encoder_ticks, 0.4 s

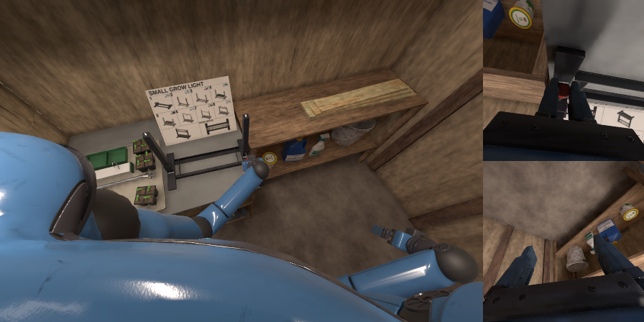R joints 54 -8 131 18 -103 -37, 332 -452 180, 42 -7 -91, 17 98 0, 94. L joints -26 7 85 -35 -70 62, 562 113 51, 56 32 -76, -50 87 0, 20. Torso joints 742. Base. Camera 95 18 852, 49 14 -86, 27 -96 0
2663,1953,3538,2249,872,1627,94,1752,2124,3013,1653,1250,2751,20,742,0,0,2048

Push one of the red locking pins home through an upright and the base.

2664,1953,3539,2249,872,1627,94,1792,2157,2972,1665,1279,2722,0,742,0,0,2048
